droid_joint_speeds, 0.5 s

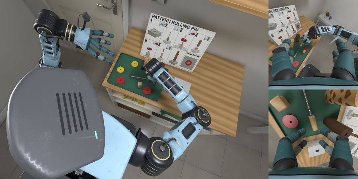R joints 59 36 -72 107 -131 98 -114, 483 -140 116, 25 -15 -96, 97 -2 26, 36, tips 19 -26 131, 19 26 131, -19 26 131, -19 -26 131. L joints 36 32 1 139 -89 92 -67, 373 86 429, 30 -84 -44, -80 -48 36, 112, tips 19 66 131, 19 -66 131, -19 -66 131, -19 66 131. Torso joints 816. Base. Camera 98 -128 894, 31 9 -95, 41 -91 4

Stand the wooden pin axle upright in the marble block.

[0.02, -0.25, -0.18, -0.42, 0.01, -0.17, -0.45, 0.68, 0.000, 0.000, 0.000, 0.000, 0.000, 0.000, 0.000, 0.000, 0.000, 0.000, 0.000, 0.000, 0.00, 0.00, 0.00, 0.00, 0.00, 0.00, 0.00, 0.00, 0.000, 0.000, 0.000, 0.000, 0.000, 0.000, 0.000, 0.000, 0.000, 0.000, 0.000, 0.000, 0.000, 0.000, 0.000, 0.000]
